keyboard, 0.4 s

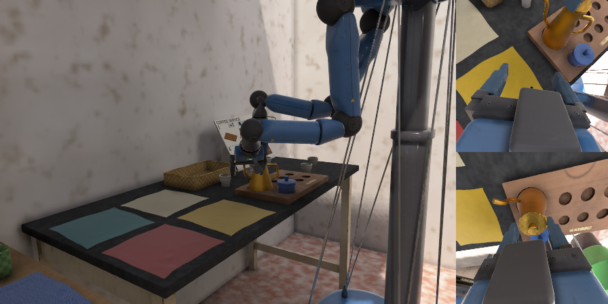R 123 288 1459, 0 100 0, 60 0 80, 60. L 58 310 1267, -6 74 67, 100 0 9, 94. Base. Camera 1255, -1 18 98, 100 3 0

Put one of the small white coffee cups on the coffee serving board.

R> r10 z3
